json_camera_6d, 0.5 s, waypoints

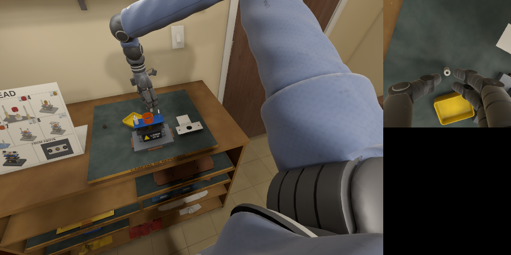R -222 -124 860, 6 73 68, 65 48 -58, 23, tips 0 -24 177, 15 22 178, -15 22 178. Base. Camera 588, 0 -71 -70
{"arm": {"position": [-0.222, -0.124, 0.860], "rotation": [0.754, -0.480, 0.449, 0.654, 0.484, -0.582], "gripper": 0.023, "thumb": [0.000, -0.024, 0.177], "index": [0.015, 0.022, 0.178], "middle": [-0.015, 0.022, 0.178]}, "base": [0.000, 0.000, 0.000]}

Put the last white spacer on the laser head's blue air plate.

{"arm": {"position": [-0.222, -0.106, 0.879], "rotation": [0.755, -0.478, 0.448, 0.652, 0.484, -0.584], "gripper": 0.024, "thumb": [0.000, -0.025, 0.177], "index": [0.015, 0.023, 0.178], "middle": [-0.015, 0.021, 0.177]}, "base": [0.000, 0.000, 0.000]}
